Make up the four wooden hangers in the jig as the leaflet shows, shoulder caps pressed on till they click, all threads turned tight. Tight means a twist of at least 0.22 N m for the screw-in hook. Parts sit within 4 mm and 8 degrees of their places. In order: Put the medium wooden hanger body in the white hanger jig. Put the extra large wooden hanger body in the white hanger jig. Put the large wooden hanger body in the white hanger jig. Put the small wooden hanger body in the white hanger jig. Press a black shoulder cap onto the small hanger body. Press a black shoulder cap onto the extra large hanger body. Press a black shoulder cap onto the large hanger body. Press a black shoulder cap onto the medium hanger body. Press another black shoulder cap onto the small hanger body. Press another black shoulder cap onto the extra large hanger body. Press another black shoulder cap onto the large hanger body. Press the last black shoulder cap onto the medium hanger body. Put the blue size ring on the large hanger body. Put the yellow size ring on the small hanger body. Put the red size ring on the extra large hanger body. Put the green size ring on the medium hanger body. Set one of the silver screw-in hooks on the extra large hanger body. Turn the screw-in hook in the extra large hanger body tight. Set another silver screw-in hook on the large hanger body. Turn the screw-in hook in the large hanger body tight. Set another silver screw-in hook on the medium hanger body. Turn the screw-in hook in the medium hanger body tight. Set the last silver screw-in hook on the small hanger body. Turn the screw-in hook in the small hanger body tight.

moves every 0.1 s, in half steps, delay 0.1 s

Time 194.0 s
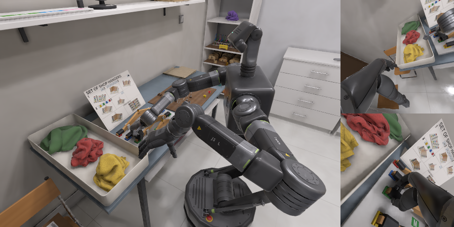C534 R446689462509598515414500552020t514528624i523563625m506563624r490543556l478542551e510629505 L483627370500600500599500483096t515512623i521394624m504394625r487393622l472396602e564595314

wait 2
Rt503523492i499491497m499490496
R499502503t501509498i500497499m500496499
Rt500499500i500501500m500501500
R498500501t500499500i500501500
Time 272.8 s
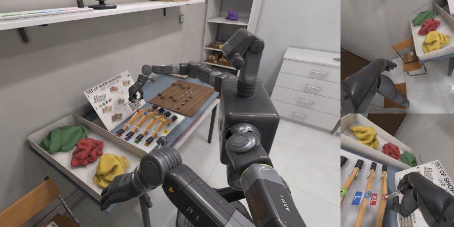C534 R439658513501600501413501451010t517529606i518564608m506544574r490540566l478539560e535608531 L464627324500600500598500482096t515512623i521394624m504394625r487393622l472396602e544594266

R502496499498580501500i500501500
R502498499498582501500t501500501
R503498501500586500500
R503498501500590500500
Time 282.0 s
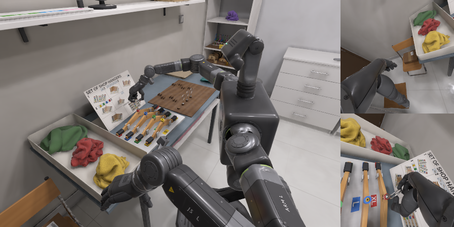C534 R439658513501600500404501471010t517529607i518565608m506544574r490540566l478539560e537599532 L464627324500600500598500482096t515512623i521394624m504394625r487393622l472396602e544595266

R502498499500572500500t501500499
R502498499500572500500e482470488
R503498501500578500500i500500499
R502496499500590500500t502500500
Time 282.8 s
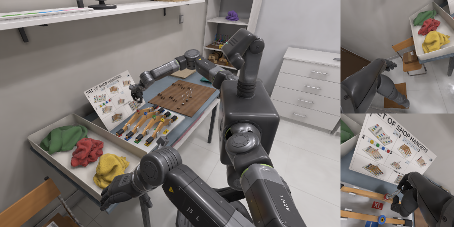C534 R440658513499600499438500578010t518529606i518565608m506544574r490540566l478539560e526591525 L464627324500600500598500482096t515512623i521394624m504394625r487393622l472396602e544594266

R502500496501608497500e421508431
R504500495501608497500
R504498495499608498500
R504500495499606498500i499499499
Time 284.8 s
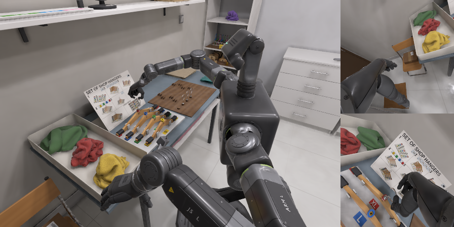C534 R439653513501600500402501519009t517530606i518565607m506544574r490540566l478539560e538593532 L464627324500600500598500482096t515512623i521394624m504394625r487393622l472396602e544594266

R497498502499424503500
R498500501500422500500e483548497
R497498499500418500500e470560489
R499500498500412500500e450560476
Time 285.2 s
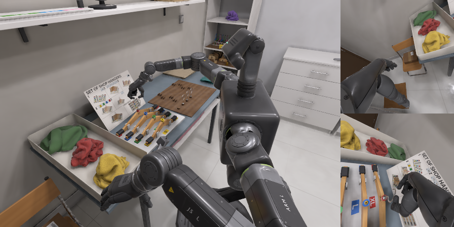C534 R439652513500600500406500465009t517530606i518565607m506544574r490540566l478539560e537598532 L464627324500600500598500482096t515512623i521394624m504394625r487393622l472396602e544594266

R499500498500404500500
R501510497500410500500
R501528497500438500500
R502538499500470500500
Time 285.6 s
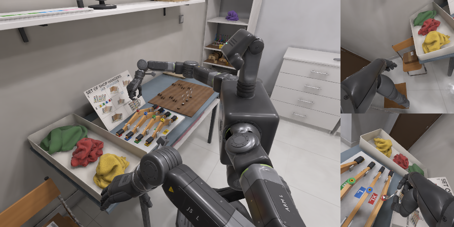C534 R438653512500600500446500416009t517530606i518565607m506544574r490540566l478539560e524607525 L463627324500600500598500482096t515512623i521394624m504394625r487393622l472396602e544594266

R503524501
hold
hold
hold
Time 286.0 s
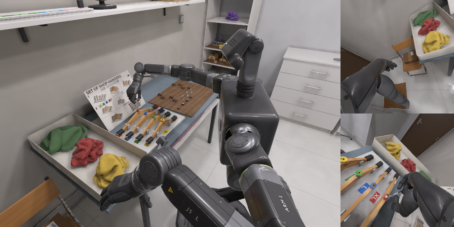C534 R439658512500600499458500409009t517530606i518565607m506544574r490540566l478539560e520609522 L463627324500600500598500482096t515512623i521394624m504394625r487393622l472396602e544594266

R499498503502544499500
R501498504502584499500e581490554
R505496504499598503500
R504496502499592503500
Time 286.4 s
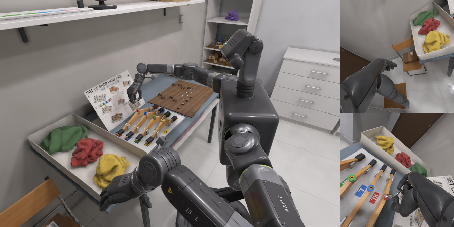C534 R438658513501600501434502425010t517530606i518565607m506544574r490540566l478539560e528609527 L463628323500600500598500482096t515512623i521394624m504394625r487393622l472396602e544594266

R503496501499586503500
R502496499499582503500
R502498499498580501500t501499500
R502498499498584501500
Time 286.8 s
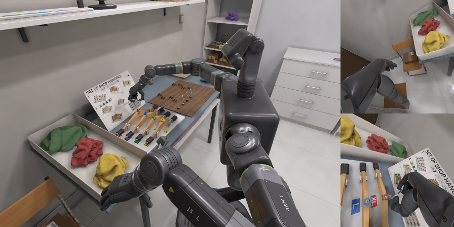C534 R439658513500600501402501478010t517530606i518565608m506544574r490540566l478539560e538605533 L464627324500600500598500482096t515512623i521394624m504394625r487393622l472396602e544594266

R503498501498586501500
R503498501500592500500t501500500
R502498499500600500500i499500501e452492477
R502498499500606500500
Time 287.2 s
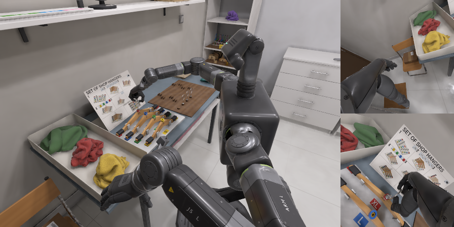C534 R440658513500600500408500538011t517529607i518565607m506544574r490540566l478539560e536604532 L464627324500600500598500482096t515512623i521394624m504394625r487393622l472396602e544594266

R502498499500608500500
R501500497501608497500i500499500e418500445
R502500496501608497500t502501499
R502498496501608497500i500499499
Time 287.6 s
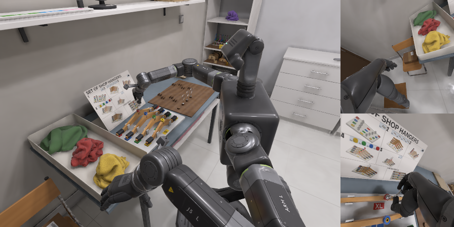C534 R440658513499600499460500592011t517529607i517565609m506544574r490540566l478539560e522603524 L463627324500600500598500482096t515512623i521394624m504394625r487393622l472396602e544594266

R504500495501610497500e423510424
R504502495499608498500e427494419
R504502495499604498500e431482414
R502498496499574498500
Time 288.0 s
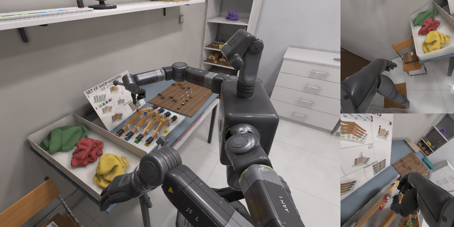C534 R440659513499600500535500594010t518529606i518565608m506544574r490540566l478539560e507604509 L463627323500600500598500482096t515512623i521394624m504394625r487393622l472396602e544594266

R502496499499498498500t500500501
R504492502499436498500e537478550
R505472504500430500500e542464554
R504458502500442500500t499500500
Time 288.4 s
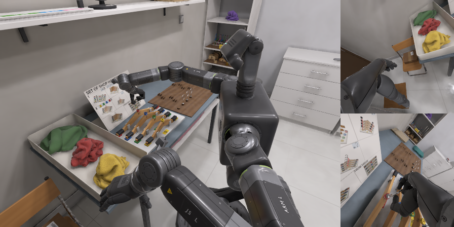C534 R440658512500600500543500590010t518529606i518564608m506544574r490540566l478539560e505601506 L463628323500600500598500482096t515512623i521394624m504394625r487393622l472396602e544594266

R499468503500426500500
R499488503500402500500
R501498504500390500500
R501498504500388500500
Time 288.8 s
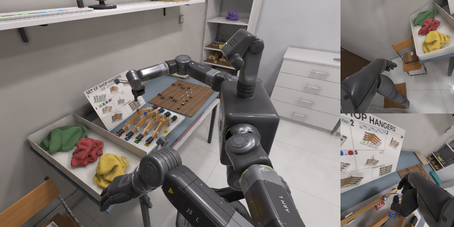C534 R440653512500600500489500599010t518529607i518564608m506544574r490540566l478539560e515596517 L463628323500600500598500482096t515512623i521394624m504394625r487393622l472396602e544594266

R501498504498388501500
R499498503498388501500e580508549
R498498501498396501500
R498498501498404501500
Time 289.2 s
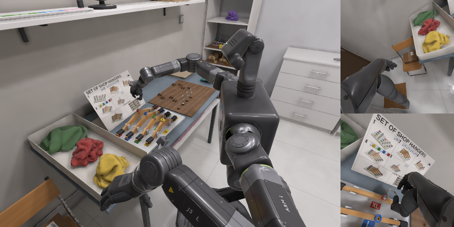C534 R440653513501600500420500560010t518529607i518564608m506544574r490540566l478539560e532597529 L464627324500600500598500482096t515512623i521394624m504394625r487393622l472396602e544594266

R497498502498412501500
R497498502498418501500
R497498502498420501500e504512502
R498500501498422501500
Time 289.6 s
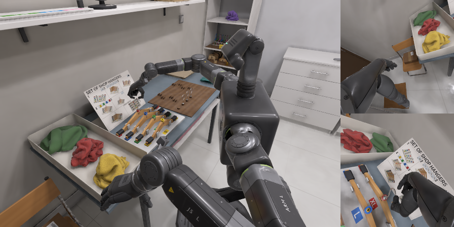C534 R439652513501600501400501499010t518529607i518564608m506544574r490540566l478539560e539599533 L464627323500600500598500482096t515512623i521394624m504394625r487393622l472396602e544594266

R497498499501420502500
R497498499501418502500e458542481
R499498498500408500500
R501504497499400498500
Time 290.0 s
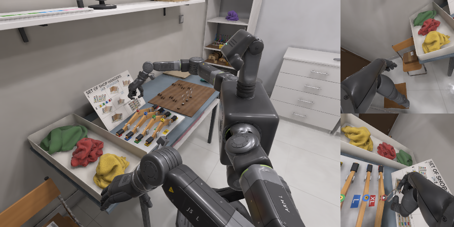C534 R438652513500600501417500445010t518529607i518564608m506544574r490540566l478539560e534605531 L464627324500600500598500482096t515512623i521394624m504394625r487393622l472396602e544594266

R501518497500422500500
R501538497500460500500
R502532503502520499500
R503514505502574499500
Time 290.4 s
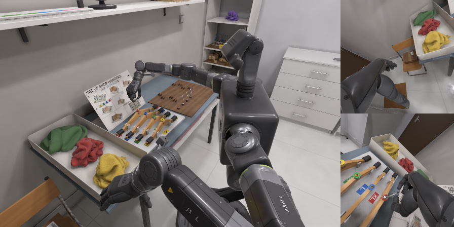C534 R438656512500600500456500410010t518529607i518564608m506544574r490540566l478539560e521609523 L463627323500600500598500482096t515512623i521394624m504394625r487393622l472396602e544594266

R506498505501596502500
R506496501499594503500
R502496499499586503500
R500498500499582503500
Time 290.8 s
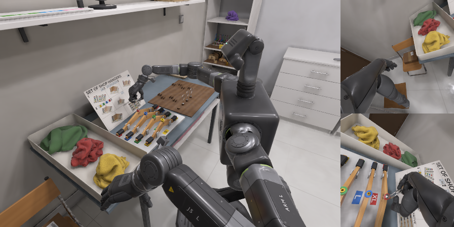C534 R439659513501600501410501456010t517529607i518564608m506544574r490540566l478539560e537608532 L464627324500600500598500482096t515512623i521394624m504394625r487393622l472396602e544594266

R500496500499580503500i500501500
R502498499498582501500
R503498501498584501500
R503498501500588500500t501500500
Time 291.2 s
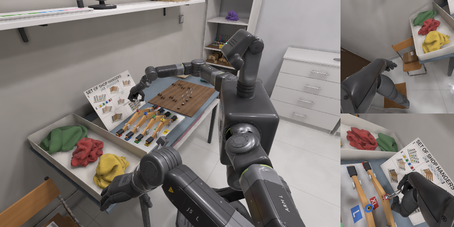C534 R439659513500600500400500505010t517529607i518565608m506544574r490540566l478539560e539607533 L463627324500600500598500482096t515512623i521394624m504394625r487393622l472396602e544594266

R502498499500598500500i500499500
R502498499500606500500e436496467
R502498499500610500500
R503498498500608500500t502500499
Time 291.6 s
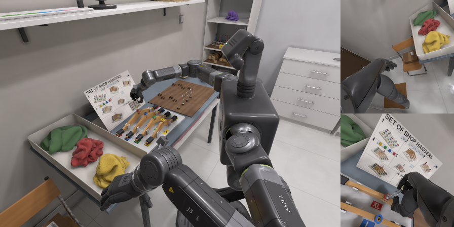C534 R440659513500600500426500567010t517529607i518565608m506544574r490540566l478539560e531607529 L464627324500600500598500482096t515512623i521394624m504394625r487393622l472396602e544594266

R502500496502572499500
R502498496501530497500
hold
Rt502501500
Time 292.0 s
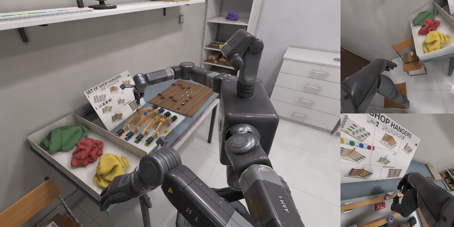C534 R440659513499600500469499595010t517529606i518565608m506544574r490540566l478539560e520607522 L463627323500600500598500482096t515512623i521394624m504394625r487393622l472396602e544594266

hold
hold
R500498500500510500500i499499499
R500498500500518500500
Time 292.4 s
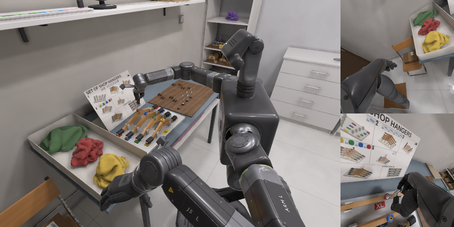C534 R440659513500600500469500595010t517529606i518565608m506544574r490540566l478539560e520607522 L463627324500600500598500482096t515512623i521394624m504394625r487393622l472396602e544594266

R500498500500522500500
R503500501500522500500t502500500e483496485
R503500501500522500500
R502498499500522500500
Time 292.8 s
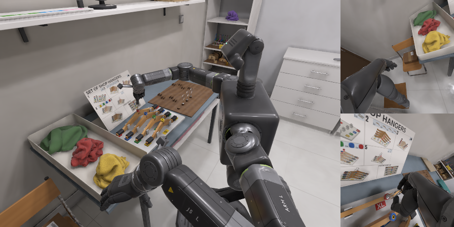C534 R440659513500600500484500599010t517529606i518565607m506544574r490540566l478539560e517607519 L463627323500600500598500482096t515512623i521394624m504394625r487393622l472396602e544594266

R502498499500524500500
R500498500500522500500
R500498500500522500500
R502498499500522500500i500499500
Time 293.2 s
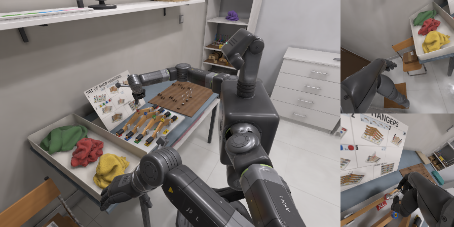C534 R440659513500600500499500600010t517529606i518565607m506544574r490540566l478539560e514608516 L463627323500600500598500482096t515512623i521394624m504394625r487393622l472396602e544594266

R503498501500524500500
R503498501500522500500t504500500
R500498500500516500500i499499500
R500498500500512500500
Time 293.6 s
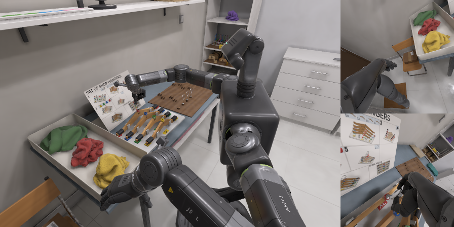C534 R440659512500600500514500599010t516529606i518565608m506544574r490540566l478539560e511608514 L463627323500600500598500482096t515512623i521394624m504394625r487393622l472396602e544594266

R503498501500510500500
R503498501500508500500
R503498501500508500500
R500498500500508500500t505500500
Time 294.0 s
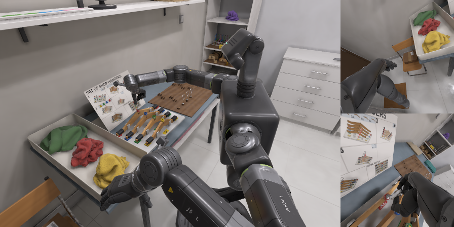C534 R440659512500600500520500598010t516529606i518565608m506544574r490540566l478539560e510609512 L463627323500600500598500482096t515512623i521394624m504394625r487393622l472396602e544594266

hold
R500498500500504500500
Rt506500500
R503498501
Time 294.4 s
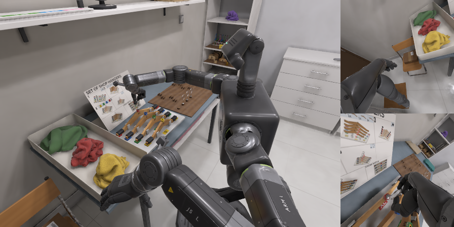C534 R440659512500600500523500597010t516529606i518565608m506544574r490540566l478539560e510609511 L463627323500600500598500482096t515512623i521394624m504394625r487393622l472396602e544594266

hold
hold
R501498502500458500500e525488529
R499492503500418500500
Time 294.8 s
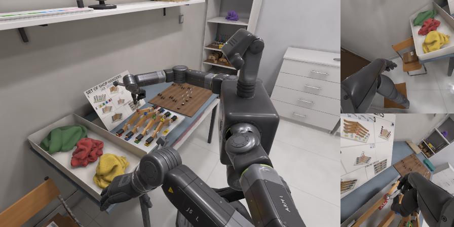C534 R440659512500600500519500598010t517529606i518565608m506544574r490540566l478539560e510609512 L463627323500600500598500482096t515512623i521394624m504394625r487393622l472396602e544594266

R502472503500422500500t504500501
R502454503500448500500t500500501
R501464502500476500500t497500500
Rt496500500i500501500
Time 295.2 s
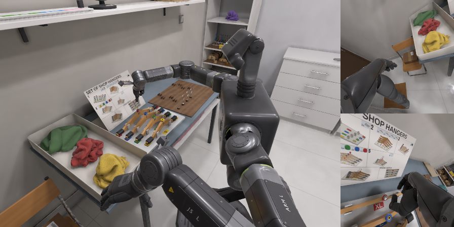C534 R440653513500600500471500596010t522529607i518564608m506544574r490540566l478539560e519605521 L464627323500600500598500482096t515512623i521394624m504394625r487393622l472396602e544594266

Ri500501500
R501500502500500500500t498500500
hold
R503488501t499501499i500499499
